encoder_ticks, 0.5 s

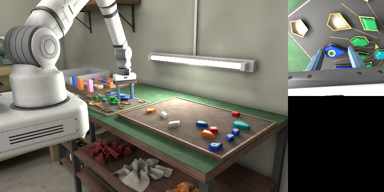R joints -34 49 102 0 29 -40, 508 304 24, 0 0 -100, -96 27 0, 57. Torso joints 508. Base. Camera -53 -733 355, 53 81 -27, 83 -55 -3
1659,2607,3203,2049,2383,1591,57,508,0,0,2048

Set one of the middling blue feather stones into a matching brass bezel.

1665,2580,3216,2049,2396,1596,58,508,0,0,2048
